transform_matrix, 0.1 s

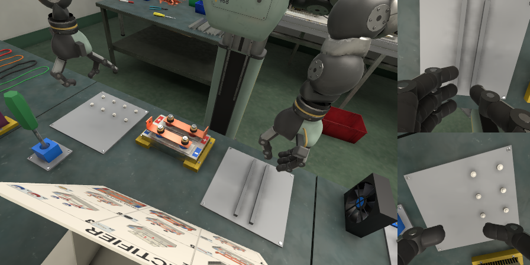R 553 -314 138, 0 0 -100, -98 17 0, 39, tips 0 -29 129, 23 102 129, 0 28 130, -23 103 129. L 525 280 139, 1 -2 -100, 6 -100 2, 14, tips 0 16 145, 23 -15 146, 0 -15 147, -23 -15 146. Base. Camera 903 200 517, -66 -23 -72, -44 89 12
right matrix: -0.174 -0.985 -0.001 0.553 -0.985 0.174 0.005 -0.314 -0.005 0.002 -1.000 0.138; gripper: 0.039; thumb: 0.000 -0.029 0.129; index: 0.023 0.102 0.129; middle: 0.000 0.028 0.130; ring: -0.023 0.103 0.129
left matrix: 0.998 0.056 0.014 0.525 0.056 -0.998 -0.016 0.280 0.013 0.017 -1.000 0.139; gripper: 0.014; thumb: 0.000 0.016 0.145; index: 0.023 -0.015 0.146; middle: 0.000 -0.015 0.147; ring: -0.023 -0.015 0.146
base: 0.000 0.000 0.000

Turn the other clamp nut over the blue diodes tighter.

done
